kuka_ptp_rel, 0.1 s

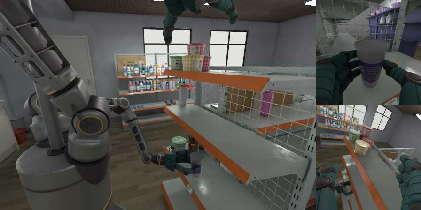R joints 44 -42 -25 114 48 75 -20, 289 -530 961, 94 12 -31, 23 -91 33, 202, tips 0 -119 232, 37 116 235, 0 116 235, -37 116 235. L joints -6 103 15 86 125 59 -115, 573 -483 123, 36 -93 -9, -93 -36 0, 72, tips 0 59 232, 37 -43 235, 0 -41 235, -37 -39 235. Torso joints 57. Camera -308 -684 824, 84 47 -28, 48 -88 -3

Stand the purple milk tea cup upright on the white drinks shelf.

L: PTP_REL {A1 -0.42, A2 1.01, A3 0.10, A4 -1.35, A5 -0.33, A6 -0.35, A7 0.57}
L: GRIP(57.2)
